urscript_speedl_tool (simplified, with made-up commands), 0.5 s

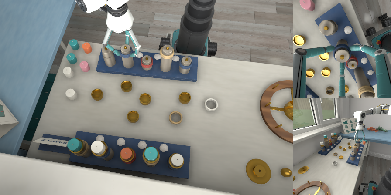R -96 662 470, 0 100 0, 92 0 38, 46, tips 0 -29 199, 25 14 199, -25 14 199. Base. Camera 779, -2 92 38, 100 3 0

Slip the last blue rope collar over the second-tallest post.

speedl(in_tool([0.000, 0.000, -0.001, 0.00, 0.00, -0.01]), a=5)
rq_move(183)
set_thumb([0.000, -0.025, 0.005])
set_index([0.032, 0.019, 0.009])
set_middle([-0.032, 0.020, 0.008])
set_base([0.000, 0.000, 0.000])
